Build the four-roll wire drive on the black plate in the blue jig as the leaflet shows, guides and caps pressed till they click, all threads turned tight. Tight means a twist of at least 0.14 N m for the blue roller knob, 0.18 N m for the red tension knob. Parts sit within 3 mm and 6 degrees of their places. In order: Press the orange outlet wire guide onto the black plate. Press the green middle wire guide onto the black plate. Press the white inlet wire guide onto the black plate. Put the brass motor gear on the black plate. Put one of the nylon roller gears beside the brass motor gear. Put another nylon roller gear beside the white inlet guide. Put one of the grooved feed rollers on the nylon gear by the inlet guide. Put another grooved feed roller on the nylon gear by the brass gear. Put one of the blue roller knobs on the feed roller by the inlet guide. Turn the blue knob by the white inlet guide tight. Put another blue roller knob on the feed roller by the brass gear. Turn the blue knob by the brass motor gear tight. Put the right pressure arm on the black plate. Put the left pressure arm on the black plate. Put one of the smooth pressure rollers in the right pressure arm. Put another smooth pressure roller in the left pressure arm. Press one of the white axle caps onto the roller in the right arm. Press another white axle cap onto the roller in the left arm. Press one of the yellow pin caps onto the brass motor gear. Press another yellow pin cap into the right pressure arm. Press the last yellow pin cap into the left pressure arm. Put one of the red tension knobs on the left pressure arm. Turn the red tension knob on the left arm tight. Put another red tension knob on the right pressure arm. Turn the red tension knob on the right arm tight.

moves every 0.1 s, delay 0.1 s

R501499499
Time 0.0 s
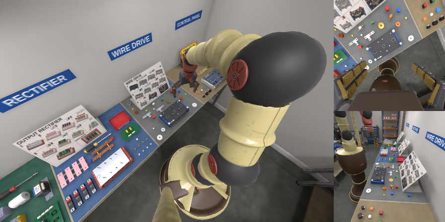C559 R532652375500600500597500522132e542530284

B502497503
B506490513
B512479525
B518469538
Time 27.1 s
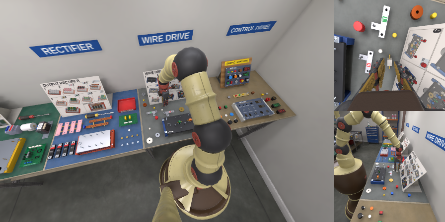C559 R496705393500600500454500589030e521558325

hold
hold
hold
R502505499500503500500
R503511499500505500500
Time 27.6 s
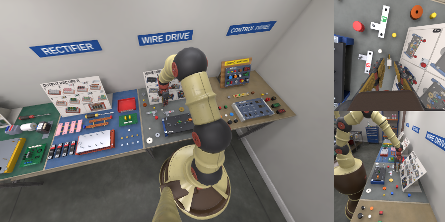C559 R496705393500600501454499589030e520558325

R503515499500504500500
R502514500
R502510500
R501506499
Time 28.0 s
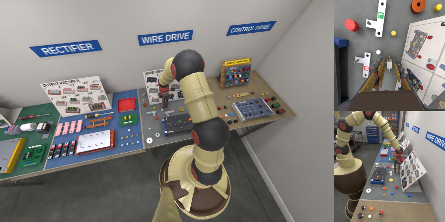C559 R497712393500600500459500591030e520561328

hold
R501500498
hold
hold
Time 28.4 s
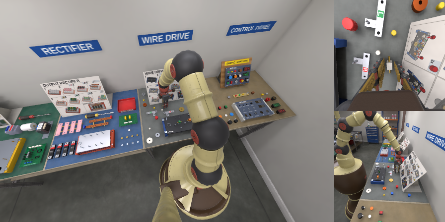C559 R497713393500600501458500591030e519562329

R501498500500500500478
hold
hold
hold
hold
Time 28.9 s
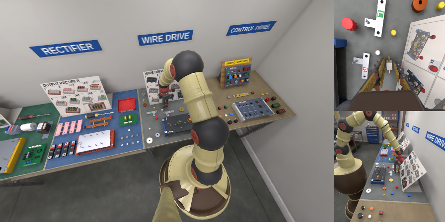C559 R497713393500600500458500591025e519562329

hold
hold
hold
hold
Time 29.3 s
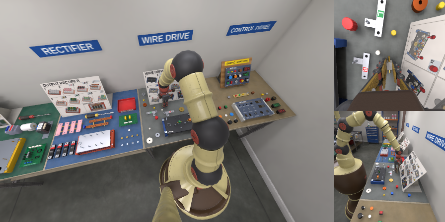C559 R497713393500600500458500591015e519562329

hold
R502487498
R502474496
R503465487500502501500
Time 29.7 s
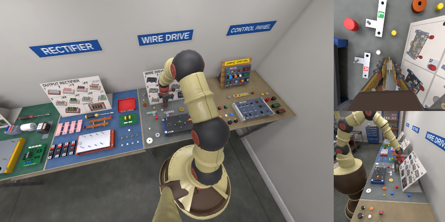C560 R497710392500600501458499591015e520561328

R505464476499503500500
R507466464499504500500
R508470457499505500500
R509475452499506500500
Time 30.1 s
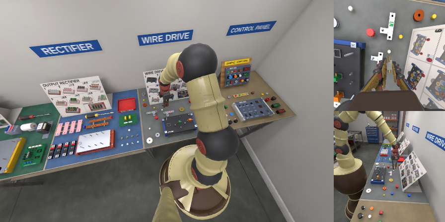C559 R499696382500600501463499593015e523550316

R509478449499506500500
R510482448499506500500
R510487447499507500500
R509494448498506500500
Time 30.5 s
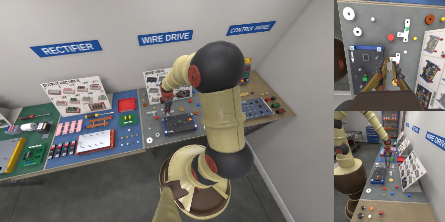C559 R502688361500600501471498596015e528540299

R509501451498505500500
R507510461499504500500
R506517471
R504518483499501500500
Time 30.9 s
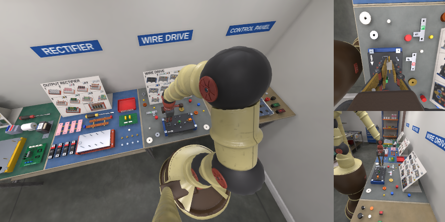C559 R505690344500600501478499598015e531536288

R502516492
R501511498
R501507499
R502503498
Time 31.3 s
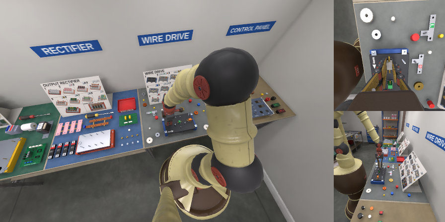C559 R505697340500600500478500598015e529538290

R502501498
hold
hold
hold
R501501500
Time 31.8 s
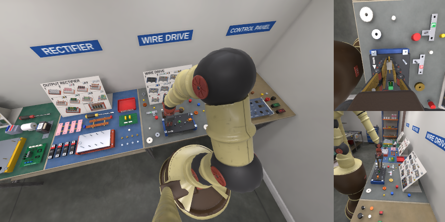C559 R506698340500600500478500598015e529538291

R501504501
R501506500
R501505500
R501505499
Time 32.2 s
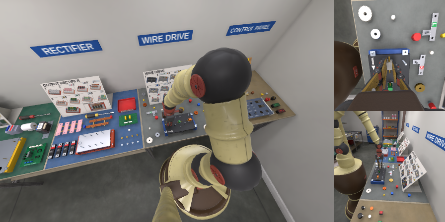C559 R506700340500600500478500598015e528539293

R501506499
R501507499
R501508499
R501508499
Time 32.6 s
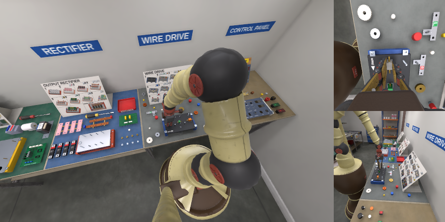C559 R505701341500600500478500598015e527540295

hold
R501505499
R501502499
R501499499
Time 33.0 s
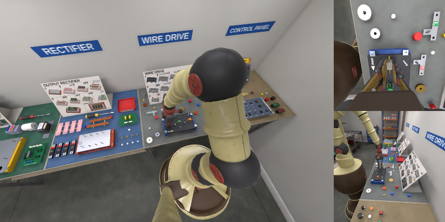C559 R505701341500600500478500598015e527540295

R501497499
hold
hold
R501498499
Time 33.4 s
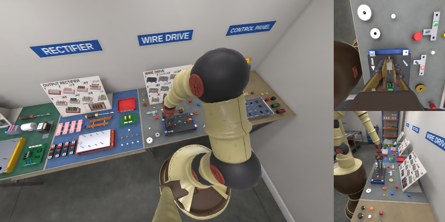C559 R506700340500600500479500598015e528540293

R501498499500500500500
hold
hold
R502498499500500500510
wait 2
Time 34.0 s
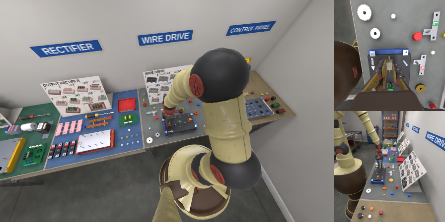C559 R506700340500600500479500598015e528540293

hold
hold
hold
R500495499
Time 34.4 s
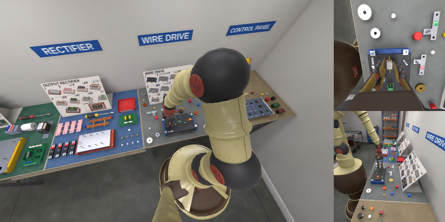C559 R506700340500600500479500598025e528540293

R500484499500500501500
R503475503500501501500
R508473509500504500500
R513479517500508500500
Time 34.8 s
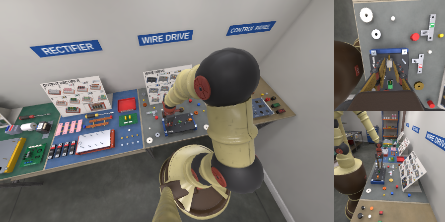C559 R506695341500600500479500598025e530537289

R518485526500513500500
R522492530500516500500
R522496530500518500500
R521499528500518499500
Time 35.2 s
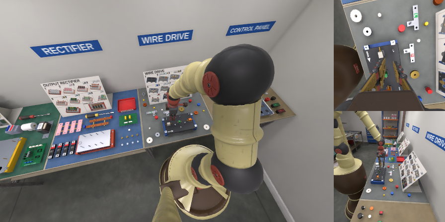C559 R512689351499600500496500600025e534536290

R520501526500518499500
R519503525500518499500
R519505524501519499500
R519506524501518500500
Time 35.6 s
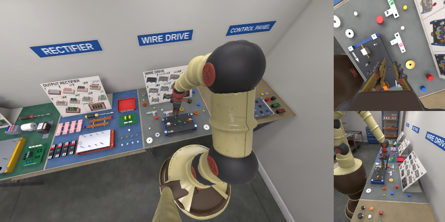C559 R520690362499600499522501598025e536539298

R519508524501518500500
R518510525500518499500
R518514524500518499500
R517518524501517500500
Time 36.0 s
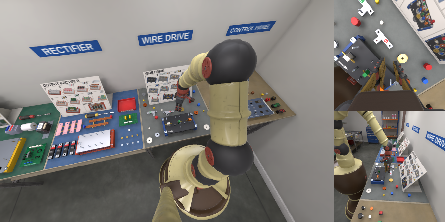C559 R528693372500600499547501588025e537543307

R516521521501515500500
R514522517501512499500
R509522511501507499500
R505519506501504500500
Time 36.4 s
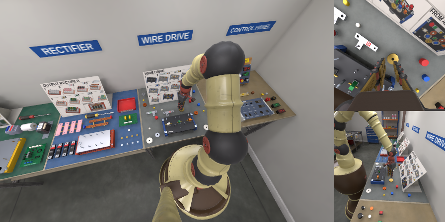C559 R534703381500600499565501576025e540550317

R502513502
R501506500
hold
hold
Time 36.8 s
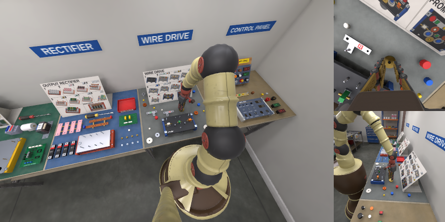C559 R536709383500600500568501573025e540554322

R500499499
hold
hold
R501498499500500500534
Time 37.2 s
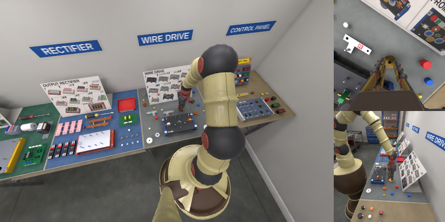C559 R535709383500600500568500573025e540554322

R501498499
hold
hold
hold
hold
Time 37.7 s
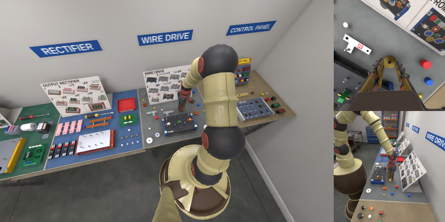C559 R536709383500600500568500573038e540554322

hold
hold
R500499499
R500505499
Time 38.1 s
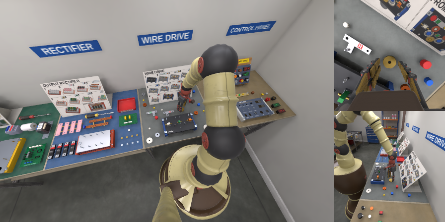C559 R536709383500600500568500573059e540554322

R501512499
R501514499
R501509500
R500503499
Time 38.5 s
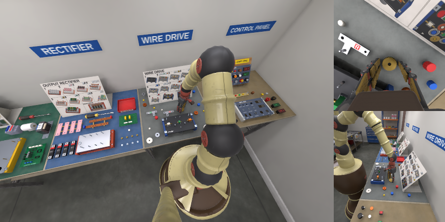C559 R536714383500600499568501573059e540557325

hold
hold
hold
R501499500500499500475
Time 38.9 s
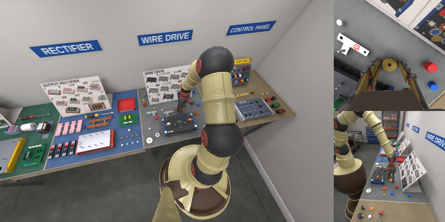C559 R536715383500600500568500573059e540557326

hold
hold
hold
hold
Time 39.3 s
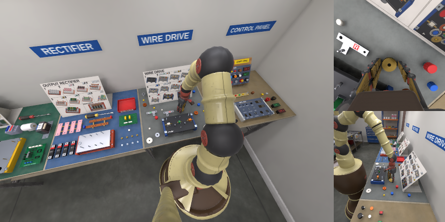C559 R536715383500600500567500574052e540557326

hold
hold
hold
hold
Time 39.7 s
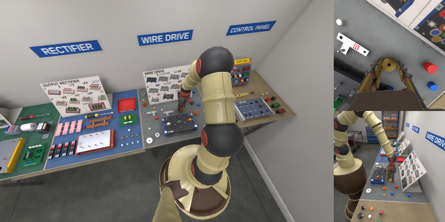C559 R536715383500600500567500574043e540557326

hold
R500486498
R500473497500501500500
R499462491501503500500
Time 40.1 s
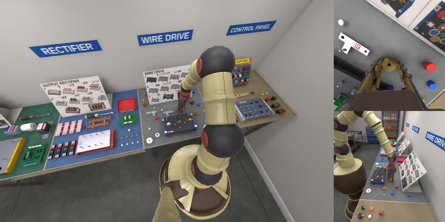C560 R536712382500600500568500574043e540556324

R498459482500506500500
R497462470500509500500
R496467462499511500500
R495475456499513500500
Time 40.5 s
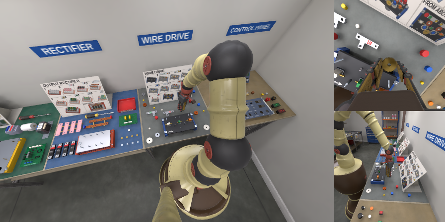C559 R534697374500600501575499567043e540546311

R494480453499514500500
R494486451499514500500
R494490450499513500500
R495496451499512501500
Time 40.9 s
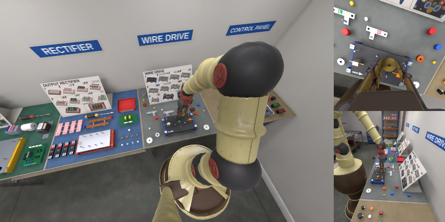C559 R532689355500600501586499551043e540537293

R495500455499510501500
R496506463499507500500
R497510471499505500500
R499512481
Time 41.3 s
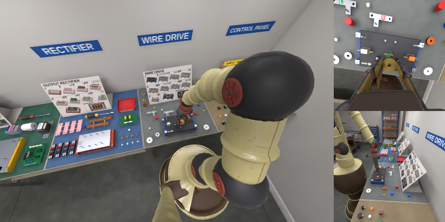C559 R529691339501600501592499539043e540534281

R500512490
R501509496
R501506498
R501503499
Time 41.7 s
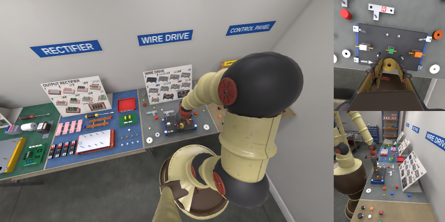C559 R529696334500600500593500538043e539535283

hold
R501499499
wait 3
R501499500
R501500500
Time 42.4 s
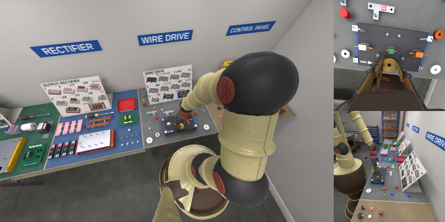C559 R529697334500600500593500538043e539536284

R502502500
R502503499
R501503499
R501502499
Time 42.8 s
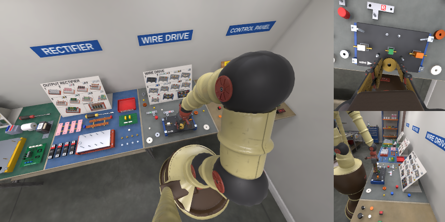C559 R529698334500600500593500538043e539537285

R501501499
R501500499
R501500499
hold
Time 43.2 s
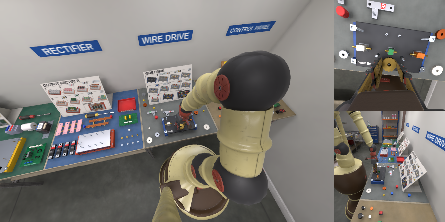C559 R529699334500600500593500538043e539537286

R500499500
hold
R501499500
hold
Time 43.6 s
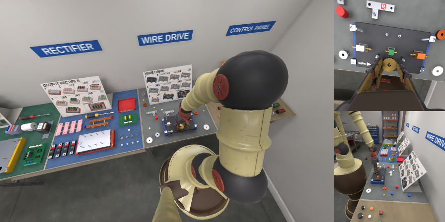C559 R529700335500600500593500538043e538537287

hold
R502499499
hold
R502499498
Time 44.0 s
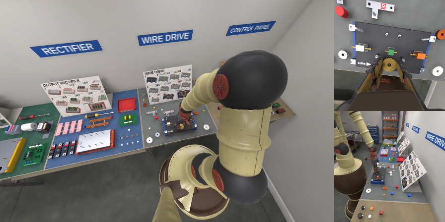C559 R529700335500600500593500538043e539537287

hold
R501500499
hold
R501501499
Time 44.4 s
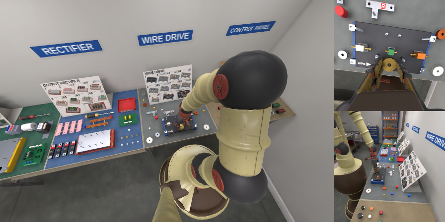C559 R529700334500600500593500538043e539537287

R501501499
R501502499
R501501500
R501501500
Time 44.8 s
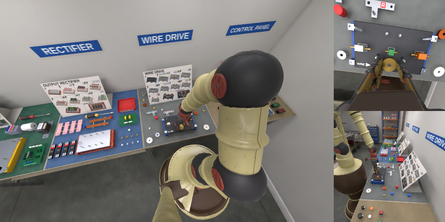C559 R529702334500600500593500538043e538538288

R501501500
R501500499
hold
hold
R501500499500500500510
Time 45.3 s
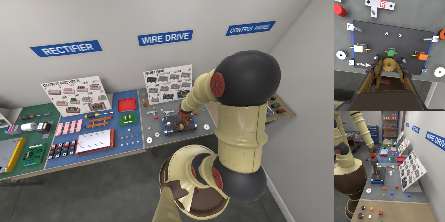C559 R529702335500600500593500538043e538539290

R501500499500500500506
hold
hold
hold
R501499499
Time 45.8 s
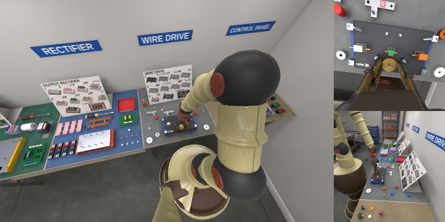C559 R529702335500600500593500538049e538539290

R501494499
R501485499
R506480500500499500500
R515481500500497500500
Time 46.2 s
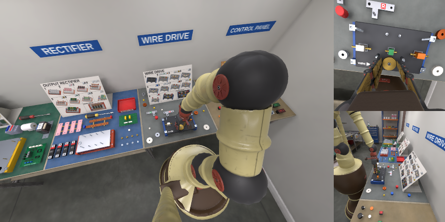C559 R529699334500600500593500538049e539537287

R528486501500493500500
R539490504500488500500
R545494504500484500500
R544496504500483499500
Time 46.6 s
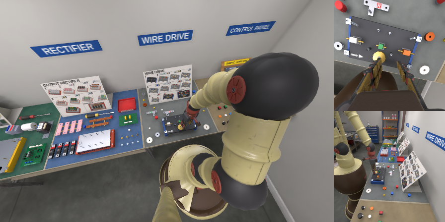C559 R541694336499600500587501550049e543535282

R541498503500482499500
R539500502500482499500
R539503502500482498500
R539504503500482498500
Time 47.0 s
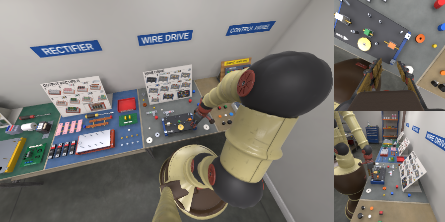C559 R558694337498600500571501570049e548535283

R538507503500482499500
R539510503500482499500
R538514503501483498500
R534519502501485498500
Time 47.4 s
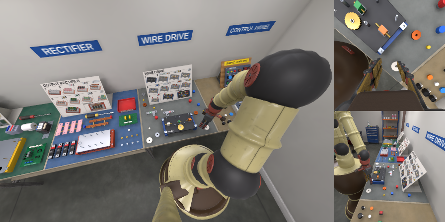C559 R574697339499600500551501586049e555537288

R525522501500489499500
R516522501500494499500
R508518500
R503512499
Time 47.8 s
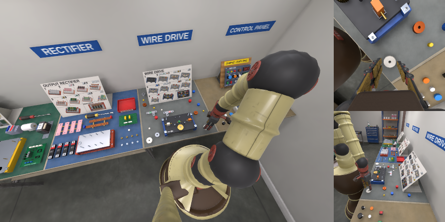C559 R583707339499600500539501592049e563543296

R501506499
hold
hold
hold
hold
